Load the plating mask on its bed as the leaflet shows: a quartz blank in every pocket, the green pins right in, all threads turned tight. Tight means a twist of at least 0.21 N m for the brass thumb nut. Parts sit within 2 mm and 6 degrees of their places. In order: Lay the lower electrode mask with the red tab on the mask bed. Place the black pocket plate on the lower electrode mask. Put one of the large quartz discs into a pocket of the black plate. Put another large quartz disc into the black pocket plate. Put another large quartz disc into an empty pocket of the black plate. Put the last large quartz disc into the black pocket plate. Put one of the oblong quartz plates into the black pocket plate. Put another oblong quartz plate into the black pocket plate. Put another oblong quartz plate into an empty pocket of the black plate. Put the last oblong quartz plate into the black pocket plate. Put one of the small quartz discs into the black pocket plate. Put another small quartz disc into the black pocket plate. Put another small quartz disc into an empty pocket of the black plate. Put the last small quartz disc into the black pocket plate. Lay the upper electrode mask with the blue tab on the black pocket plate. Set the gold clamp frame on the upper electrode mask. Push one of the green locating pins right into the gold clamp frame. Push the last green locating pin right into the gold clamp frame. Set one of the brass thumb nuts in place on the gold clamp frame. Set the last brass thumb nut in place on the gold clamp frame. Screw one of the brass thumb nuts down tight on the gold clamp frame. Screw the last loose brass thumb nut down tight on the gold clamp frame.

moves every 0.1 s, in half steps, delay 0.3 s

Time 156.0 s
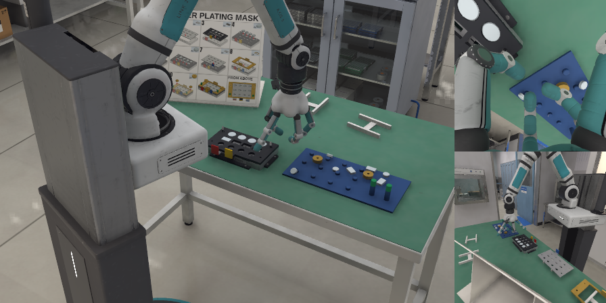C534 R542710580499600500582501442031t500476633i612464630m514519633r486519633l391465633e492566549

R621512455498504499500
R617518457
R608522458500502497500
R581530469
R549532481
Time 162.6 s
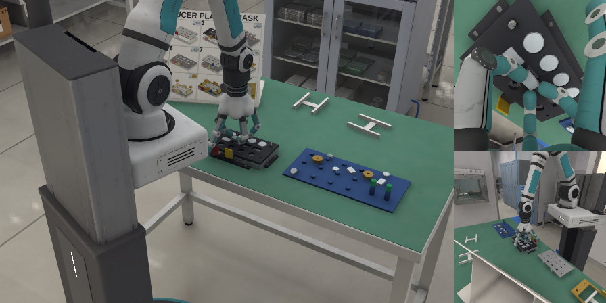C534 R500717593500600500582500443023t500480633i594469643m511515633r489515632l403468642e474561560

hold
hold
hold
R500510497501498498500
R500518497501494498500
R500514497
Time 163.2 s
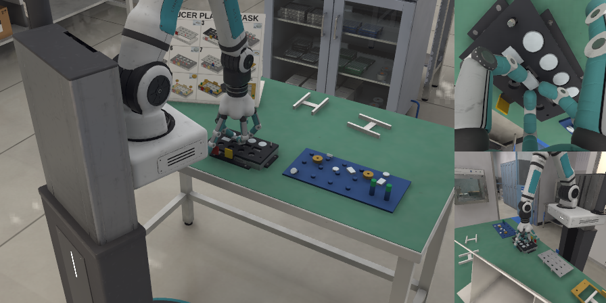C534 R500717593500600500582500443023t500480633i594469643m511515633r489515632l403468642e474561560

hold
hold
hold
hold
Rt500503498m499498499r501498499l496499497
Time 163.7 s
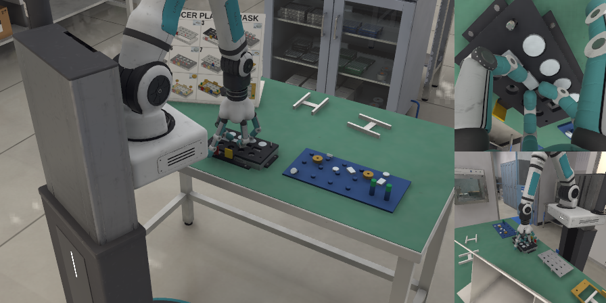C534 R500720593500600500584500446023t500480633i594469643m511515633r489515632l403468642e476563562

R500496497t500501500m500499500r500499500l499500499
R500494497t500499500m500501500r500501500l499500500
R503492497
R508478494500492500500t500498500m501501500r499501500
R519464490500480500500t500497500i509497495m503504500r498503500l492497494
R546464479500456500500i513496491l491497493
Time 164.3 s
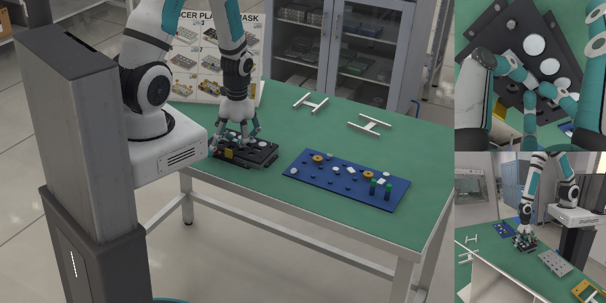C534 R500720593500600500584500446023t500480633i594469643m511515633r488515632l404469643e476563562

R571470471500434500500i512496492l491497493
R581480466500426500500i509497493m500501500l491497493
R581486466500424500500i508497493l493498494
R580490463498420499500i506498494
R583492463498420499500l497499497
